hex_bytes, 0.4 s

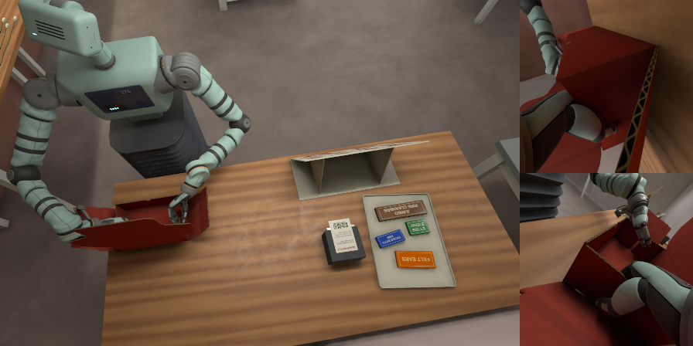R -572 1037 282, -3 98 18, 99 0 15, 0, tips 12 33 103, 16 42 103, 2 44 105. L -337 996 276, 15 51 -85, 97 9 23, 0, tips 13 -34 104, 18 -43 105, 3 -45 106. Base. Camera 1053, -4 90 43, 100 4 0

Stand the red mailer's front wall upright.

800800800800800800FFF8008008008008008008008008007ED7FD7F772863B700FFF80080080080080080080181B7EF800800800
